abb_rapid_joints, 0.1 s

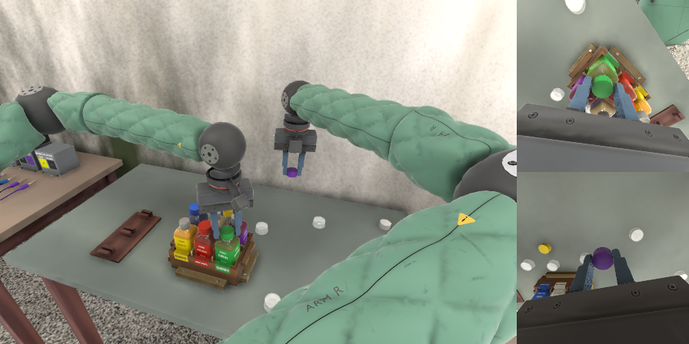R joints -54 131 59 95 112 -86 -154, 809 -355 171, 0 0 -100, 21 -98 0, 31. L joints 105 4 -88 104 -75 89 -50, 551 -258 138, -1 0 -100, -50 86 1, 37. Torso joints 458. Camera 135 -451 556, 83 24 -50, 29 -96 2
T_ROB_R: MoveAbsJ [-54.1,130.5,58.6,95.0,111.8,-85.5,-153.6], vmax, fine, tool0;
T_ROB_R: g_MoveTo 30.6;
T_ROB_L: MoveAbsJ [105.0,4.1,-88.0,104.1,-74.9,89.1,-49.7], vmax, fine, tool0;
T_ROB_L: g_MoveTo 36.6;
Set_torso [457.9];

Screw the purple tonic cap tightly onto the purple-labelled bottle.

T_ROB_R: MoveAbsJ [-54.1,130.5,58.6,95.0,111.7,-85.5,-153.5], vmax, fine, tool0;
T_ROB_R: g_MoveTo 24.7;
T_ROB_L: MoveAbsJ [107.4,4.2,-90.2,104.1,-73.2,86.7,-25.5], vmax, fine, tool0;
